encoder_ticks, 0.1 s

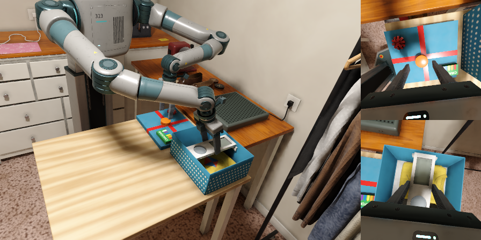R joints 77 5 -85 52 -92 67 -32, 768 63 112, 8 33 -94, 97 -24 0, 74. L joints 78 32 -100 126 71 -83 -8, 446 105 91, 1 0 -100, 97 -23 1, 78. Torso joints 753. Base. Camera 1178 -658 765, -53 64 -56, 71 69 12
2927,2106,1076,2639,1003,2815,1683,74,2935,2412,910,3477,2861,1107,1960,78,753,0,0,2048

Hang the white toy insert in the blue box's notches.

2925,2105,1075,2636,1002,2813,1682,65,2935,2412,910,3477,2861,1107,1960,78,753,0,0,2048
